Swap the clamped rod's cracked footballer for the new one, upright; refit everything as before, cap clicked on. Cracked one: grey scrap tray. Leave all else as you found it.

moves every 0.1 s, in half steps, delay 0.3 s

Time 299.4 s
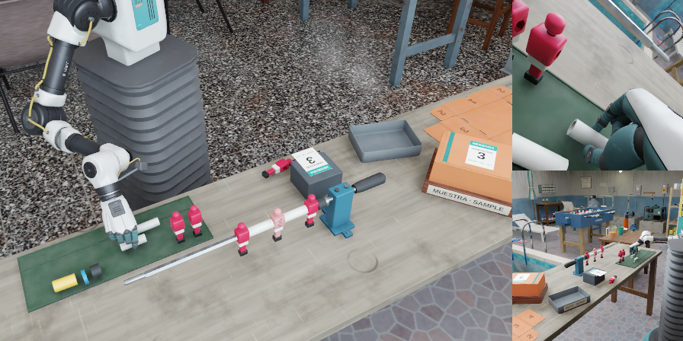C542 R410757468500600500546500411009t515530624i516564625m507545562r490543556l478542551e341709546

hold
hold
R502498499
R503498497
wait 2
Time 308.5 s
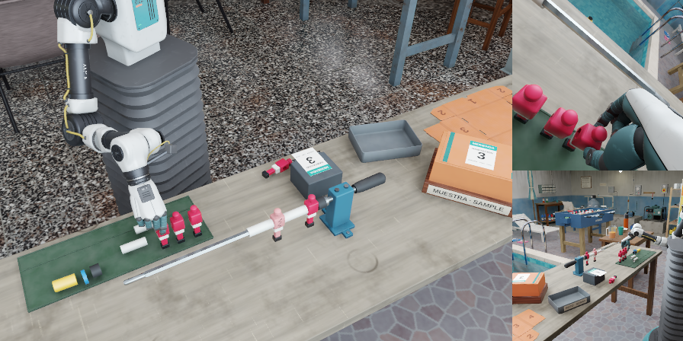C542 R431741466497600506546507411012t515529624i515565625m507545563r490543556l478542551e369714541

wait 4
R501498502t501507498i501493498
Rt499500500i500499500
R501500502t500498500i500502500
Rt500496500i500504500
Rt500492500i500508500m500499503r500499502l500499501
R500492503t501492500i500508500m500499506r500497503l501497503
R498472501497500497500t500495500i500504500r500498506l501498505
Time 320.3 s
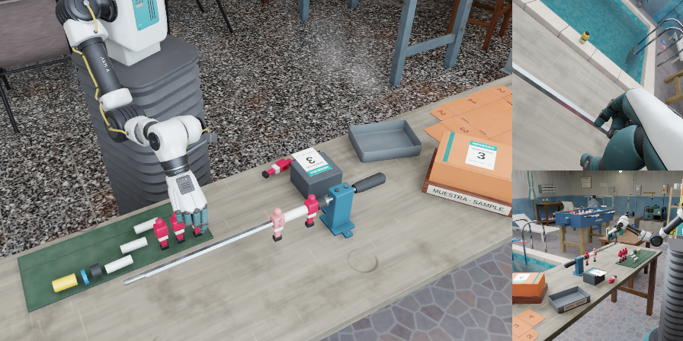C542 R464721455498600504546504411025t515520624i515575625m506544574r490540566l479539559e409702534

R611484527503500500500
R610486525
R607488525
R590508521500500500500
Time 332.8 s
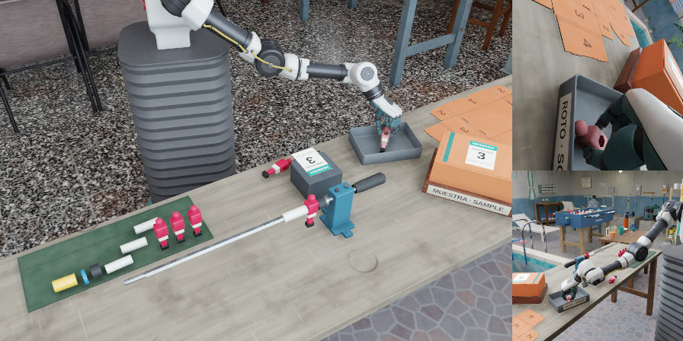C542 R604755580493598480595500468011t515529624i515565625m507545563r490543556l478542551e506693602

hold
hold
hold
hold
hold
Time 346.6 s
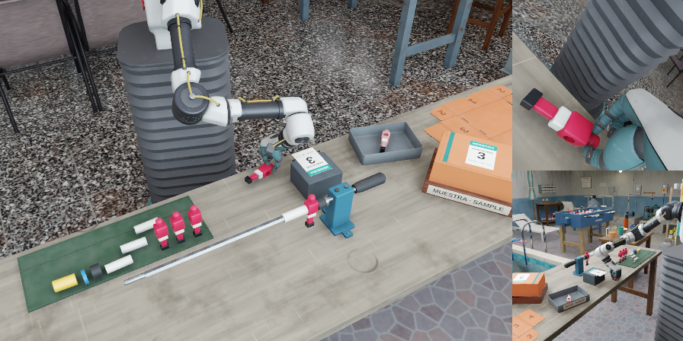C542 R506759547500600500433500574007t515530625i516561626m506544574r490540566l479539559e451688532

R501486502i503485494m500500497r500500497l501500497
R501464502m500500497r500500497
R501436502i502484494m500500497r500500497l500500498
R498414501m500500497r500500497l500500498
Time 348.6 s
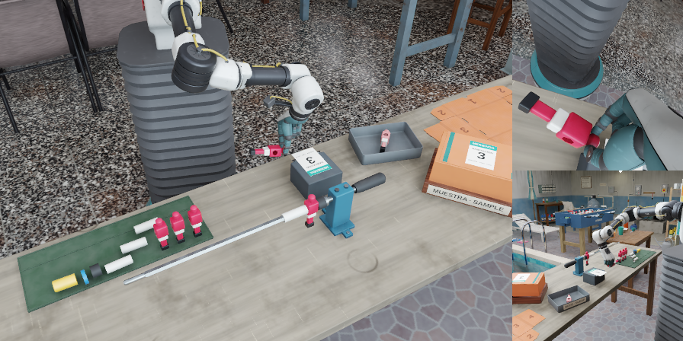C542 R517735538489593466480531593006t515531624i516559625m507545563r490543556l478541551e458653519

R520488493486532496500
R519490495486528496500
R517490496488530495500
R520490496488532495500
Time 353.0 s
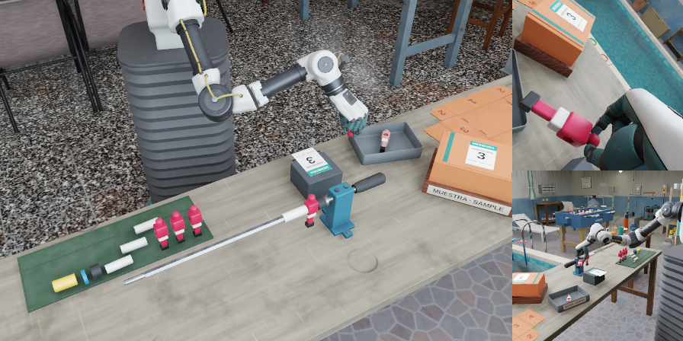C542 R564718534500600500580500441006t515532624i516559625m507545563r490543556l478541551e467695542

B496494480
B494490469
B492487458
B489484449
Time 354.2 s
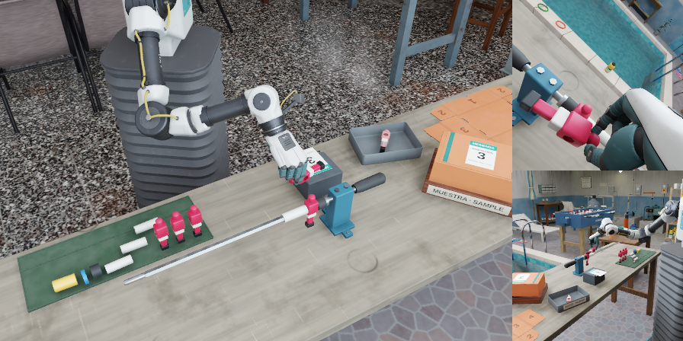C542 R508718478500600500555500416006t515532624i516560625m507545563r490543556l478541551e416695519

B483476419
B484477422
B485478428
R497498500 B486479434
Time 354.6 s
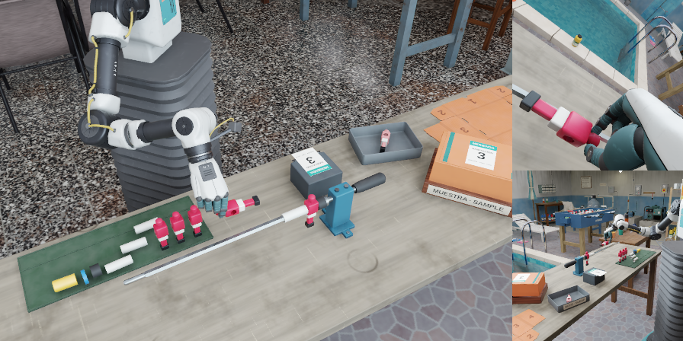C542 R460717454500600500533500406006t515532624i516560625m507545563r490543556l478541551e381695515

B487481442
B491485452
B493487461
B495491472
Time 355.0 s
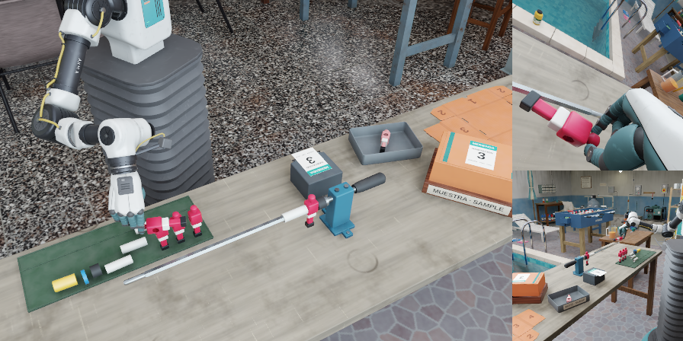C542 R416717444500600500513500401006t515532624i516560625m507545563r490543556l478541551e352695518

B496495483
Rt502515495i503484494
hold
hold
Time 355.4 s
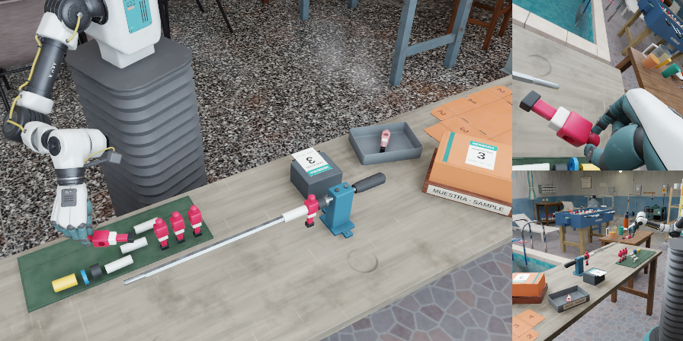C542 R394718439500600500503500400006t515532624i516560625m507545563r490543556l478541551e340695521

hold
hold
hold
hold
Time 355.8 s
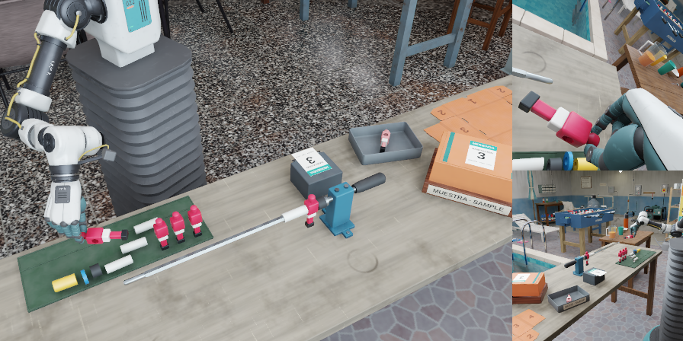C542 R393718440500600500503500400006t516532624i516560625m507545563r490543556l478541551e339695521

hold
hold
hold
R502500499499508498500
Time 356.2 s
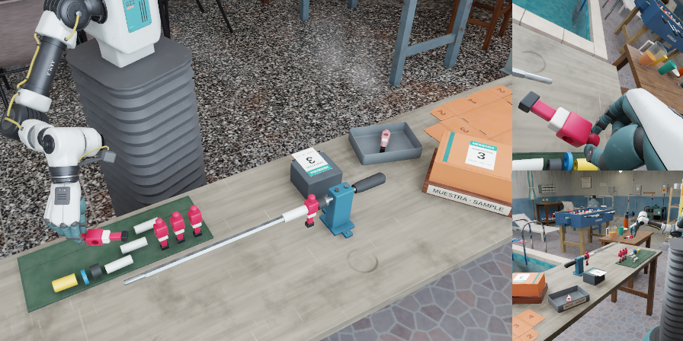C542 R392718440500600500503500400006t516532624i516560625m507545563r490543556l478541551e339695521

R503502495496516495500
R507506489494524492500
R508510485492530491500
R507512484492536491500
R509512482491538489500
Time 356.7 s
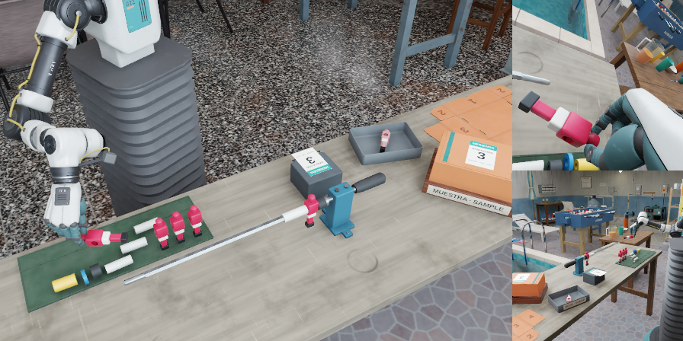C542 R393718439502600499496499400006t516532624i516560625m507545563r490543556l478541551e343697522

R509512482491538489500
R509512482491538489500
R507512484491538489500
R508512485491538489500
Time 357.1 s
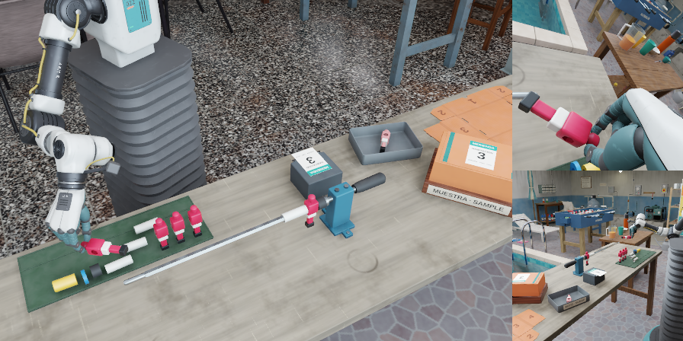C542 R394721435508599492472495404006t516532624i516560625m507545563r490543556l478541551e352702524

R510512484491538489500
R510512484493538488500
R509512482493538488500
R507512484491538489500
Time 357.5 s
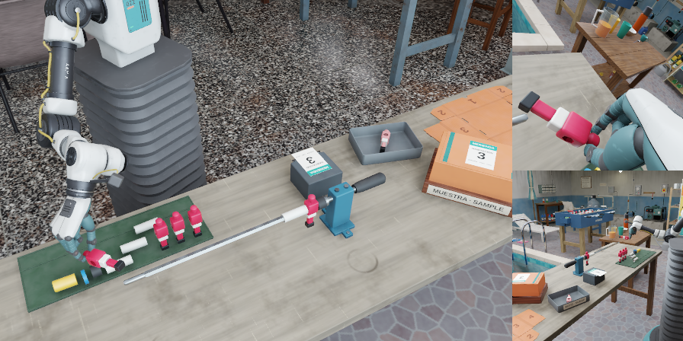C542 R396724431513598484447493415006t516532624i516560625m507545563r490543556l478541551e362705524

R509512482491538489500
R508512485491538489500
R508510485491536489500
R510512487492534491500
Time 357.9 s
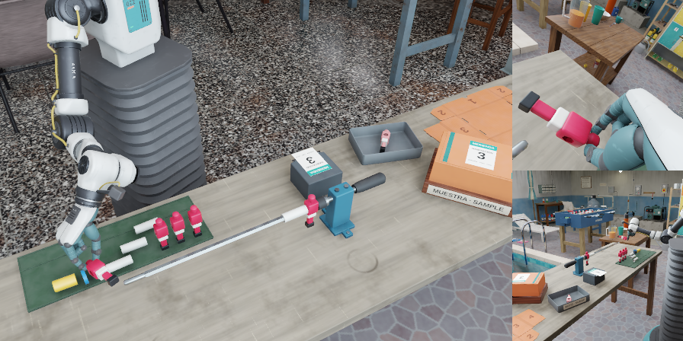C542 R398728426515596475427494432006t516532624i516560625m507545563r490543556l478541551e372704524

R521522488495524494500
R533534493496516495500
R537532500
R532522507
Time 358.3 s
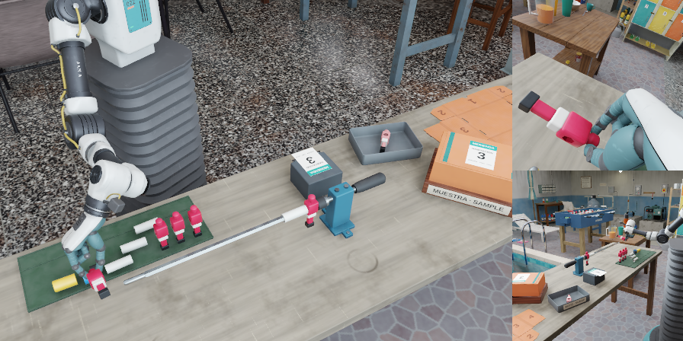C542 R400731422515593467412497452006t516532624i516560625m507545563r490543556l478541551e381702522

R521510506
hold
hold
hold
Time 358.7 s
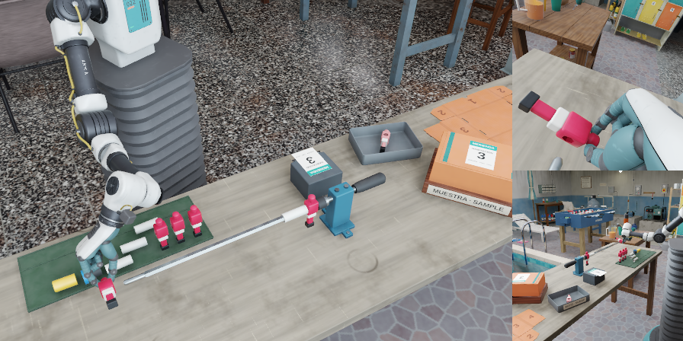C542 R407737422514593465410497456006t516532624i516560625m507545563r490543556l478541551e387701523

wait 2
R500494506
hold
R498494504
hold
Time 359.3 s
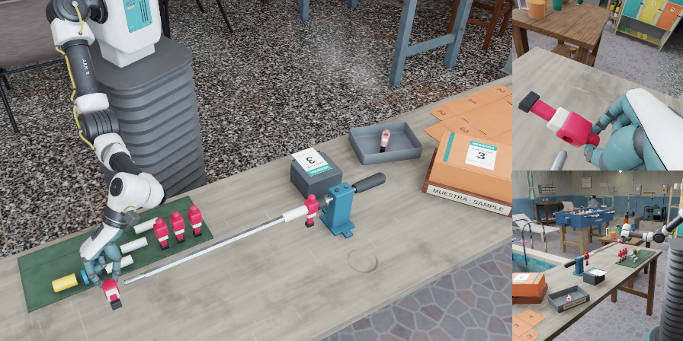C542 R407737422514593465410497456006t516532624i516560625m507545563r490543556l478541551e387701523

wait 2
R509496508500502503500
R519494513497502505500
R528494518
R528494518
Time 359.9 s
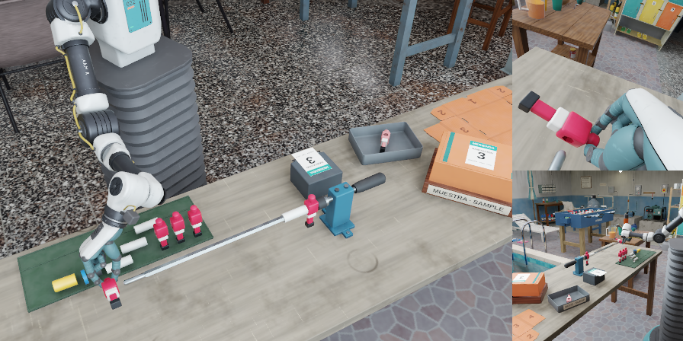C542 R407737423514593465410497456006t516532624i516560625m507545563r490543556l478541551e388701523

R528490518
R527484517
R522474513
R521466509
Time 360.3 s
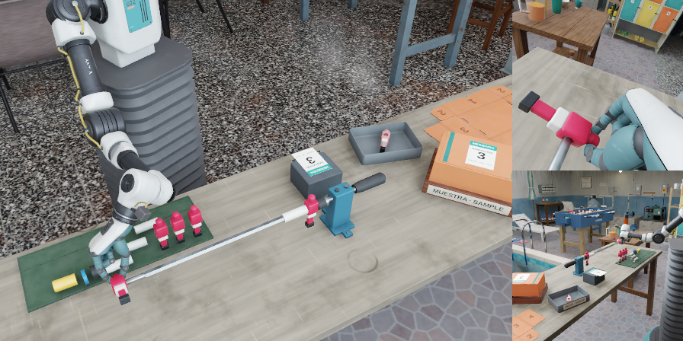C542 R413737426512592464410494457006t516532624i516560625m507545563r490543556l478541551e392701525

R520458502
R522460495
R522466486
R526474484t502510497i501489496
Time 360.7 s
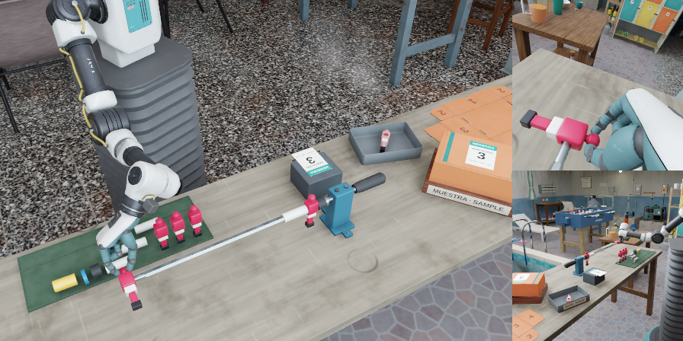C542 R417732427512592464410495457006t515532624i516560625m507545563r490543556l478541551e395700525

R530482483t502505499i501493498
R535488489
R534494503t501505499m500500501
R532496513t501506499
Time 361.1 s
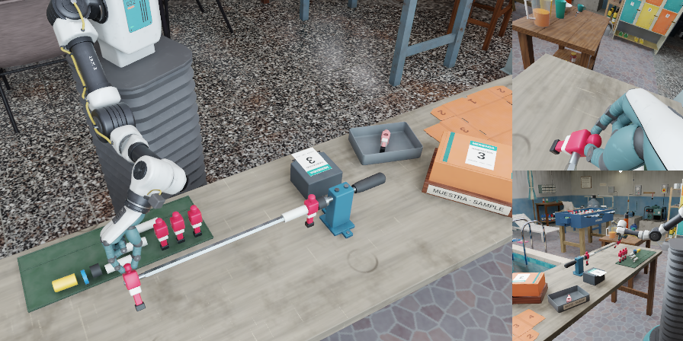C542 R422726424512592464410495457005t516532623i516559625m507545563r490543556l478541551e400695522

R519496513
R512498508500500500500t500505499i501489497
Rt499506498i502485495
Rt499507498i502484495m500500499
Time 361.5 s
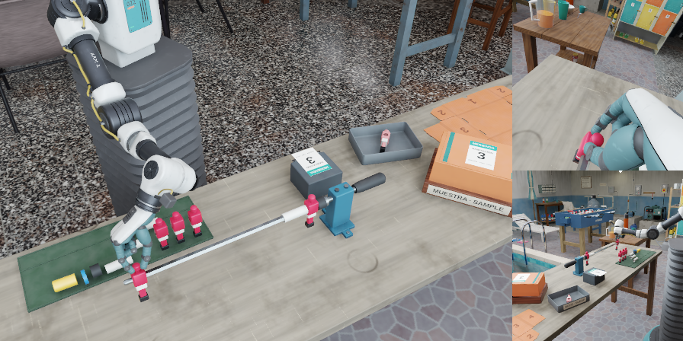C542 R427726424511592463410494457003t517536623i516563626m507545563r490543556l478541551e404692522

Rt500508497i503482494
R502498506t500510497i503479493
R498498501
R497498497t500509497
R499500496i503481493
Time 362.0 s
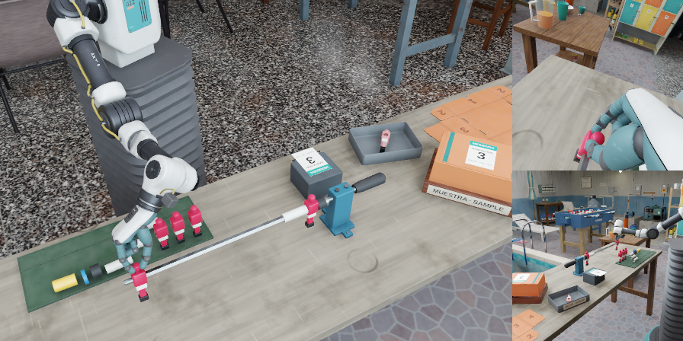C542 R427726424511592463410494457001t516538623i516562626m507545563r490543556l478541551e405692522

R502500496t501511496
hold
hold
hold
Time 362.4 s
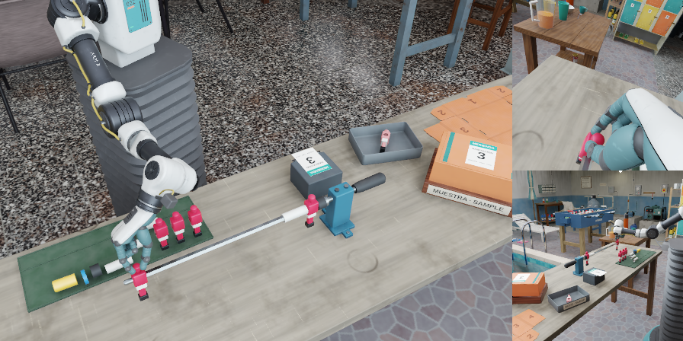C542 R427726423511592463410494457002t516536623i516560626m507545562r490543556l478541551e405690521

R504498505
R509496508
R513496510
R513496510
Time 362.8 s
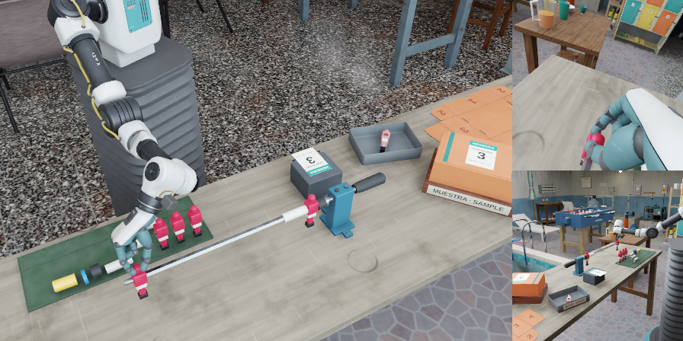C542 R427726422511592464410494457002t517536623i517559626m507545562r490543556l478541551e405690521

hold
R511496509
R509496508t501509497
hold
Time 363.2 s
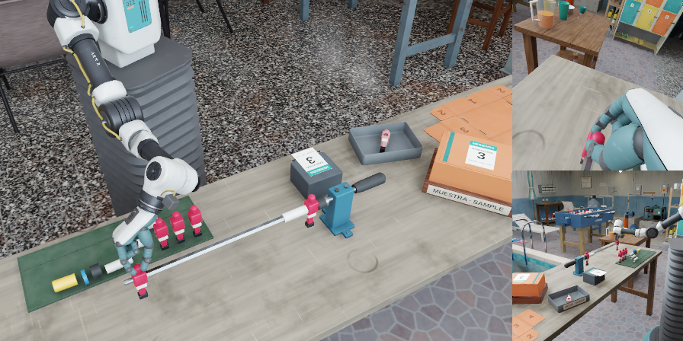C542 R428726423511592464410494457000t517538623i517561626m507545562r490543556l478541551e406690521

Rt501508497
R505496506t501504499i501490497
R500496503t500499500i500499500
R496496501t500498500i500502500
Rt500496500i500503500
R498482504t500499500i500500499
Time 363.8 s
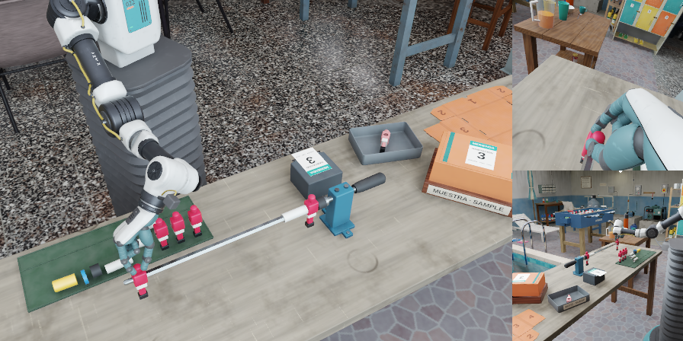C542 R428726423511592464410494457001t517538623i516563626m507545562r490543556l478541551e406690521

R502462509t500497500i500502499
R500450513501494502500t499488501i499509499m500499505r500498503l500500503
R497460518503486503500t499487502i499508500m500499506l500499503
R490476522502476506500t499489501m500500506r500498507l501498506
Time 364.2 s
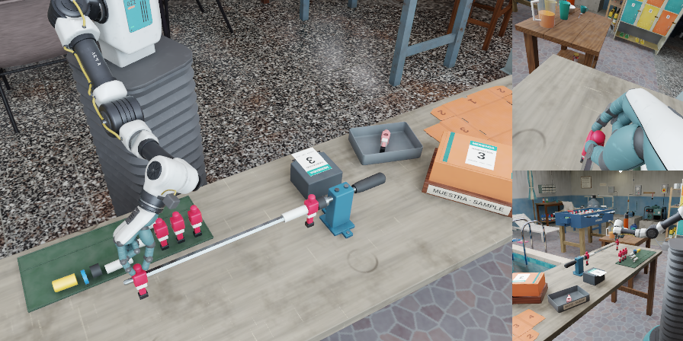C542 R428724423511592464410494457005t517536623i516565626m507545562r490543556l478541551e405690521

R482490525504468507500t499494501m500500506r500500504l500499504
R478498526503462510500m500500505r500500503l500500503
R476502528503460510500m500499504r500500502l500500502
R478502526505460509500m500500503r500500502
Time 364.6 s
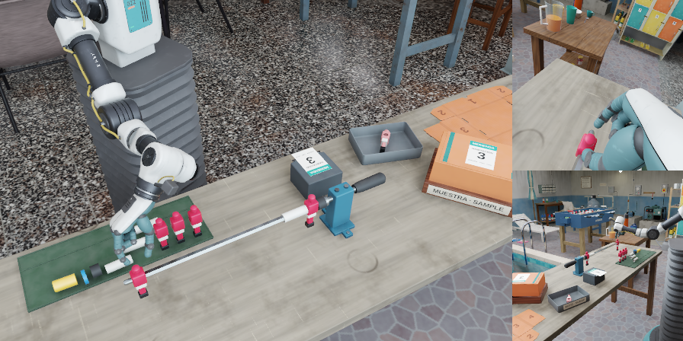C542 R427718426513593466415493447021t516523624i515573626m507544569r490541561l478540556e401696524

R479502528505460509500r500500502
R479502528505460509500r500500502l501500501
R478502529505460509500
R478500526505460509500r500499501
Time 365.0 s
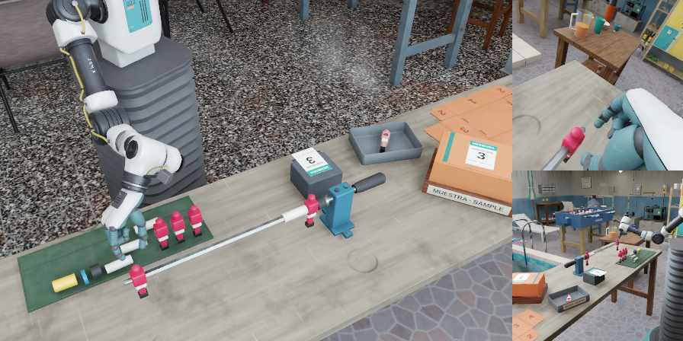C542 R422719431515595473433490426023t515521625i515573626m507544574r490541564l478540558e390704528

R478502526503460510500
R478504526503462510500
R481510527505462509500l500499501
R481516524505464509500
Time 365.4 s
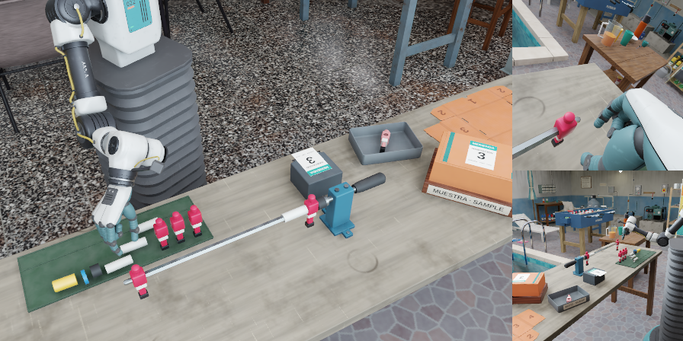C542 R418720437515597480457489410023t515521625i515573626m507544574r490540566l479540559e378708530

R481526521505464509500
R481534521505464509500
R481542521505462509500
R481546521505460509500
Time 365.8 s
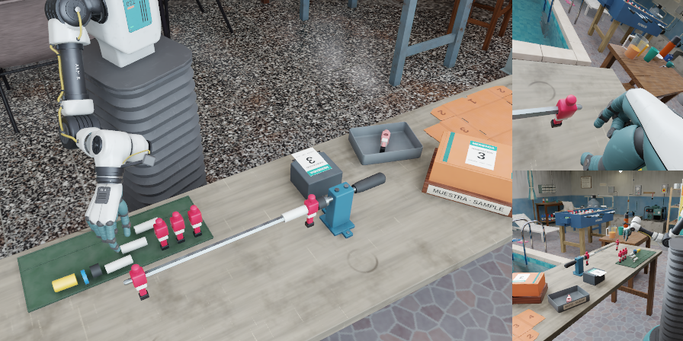C542 R414723441513598487482489402023t515521625i515573626m507544574r490540566l479539560e366710532

R480546520505460509500
R481546521505460509500
R481546521505462509500
R481546521505462509500
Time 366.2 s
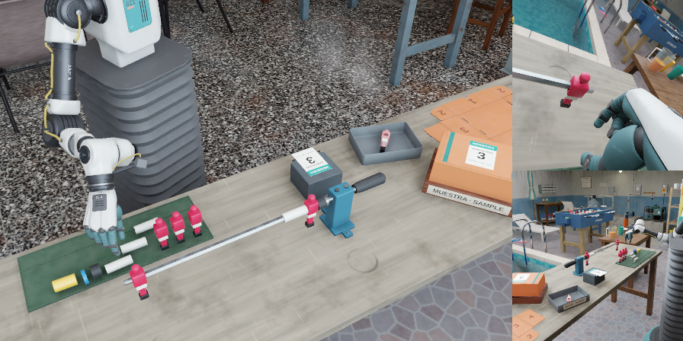C542 R410733445509599493509492401023t515521625i515573626m507544574r490540566l479539560e353709533

R483544520505464509500
R484538516504468507500
R489528515502476506500
R492516509501484502500
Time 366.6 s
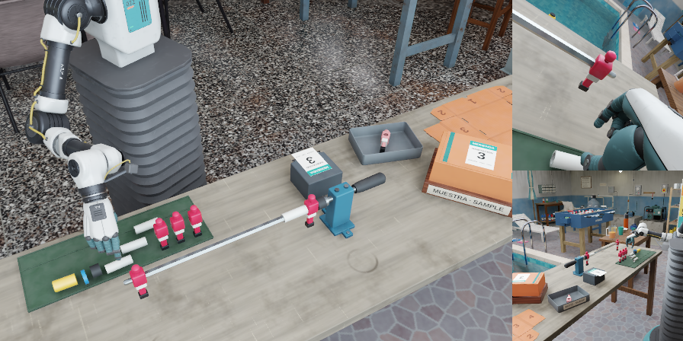C542 R406742449503600498536497407023t515521625i515573626m507544574r490540566l479539560e344707534

hold
R501500502500498500500
hold
R501496502
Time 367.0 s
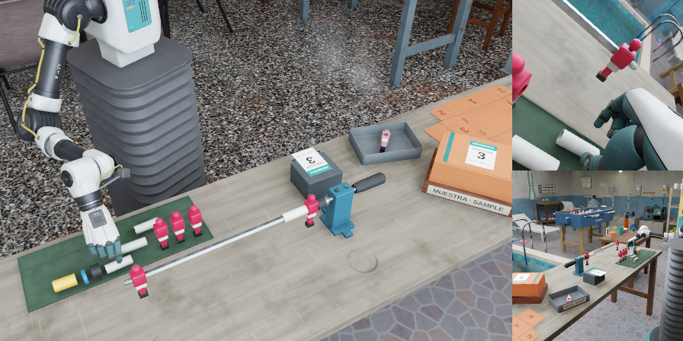C542 R403748451500600500549500413023t515521625i515573626m507544574r490540566l479539560e340706535

hold
hold
hold
hold
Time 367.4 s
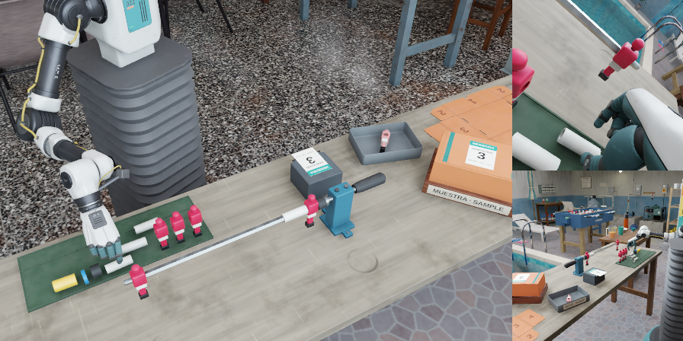C542 R403748451500600500549500413023t515521625i515573626m507544574r490540566l479539560e340706535

hold
hold
hold
hold
